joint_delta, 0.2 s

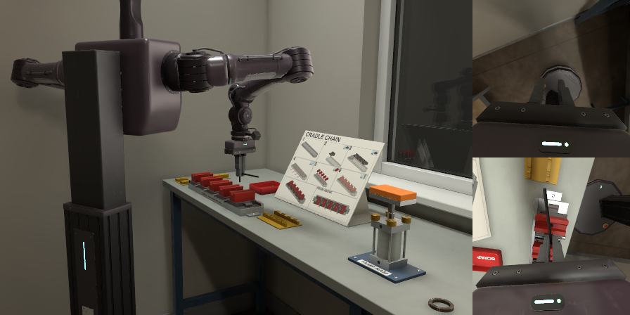R joints 98 49 -114 120 -72 -4 86, 384 -187 138, -1 0 -100, -96 28 1, 4. L joints 79 97 -96 132 -77 -10 -22, 285 369 141, -1 0 -100, 57 -82 -1, 26. Torso joints 791. Base. Camera -977 -970 471, 85 50 -17, 51 -86 0

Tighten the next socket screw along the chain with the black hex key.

R511478486491511506262496 B500500500
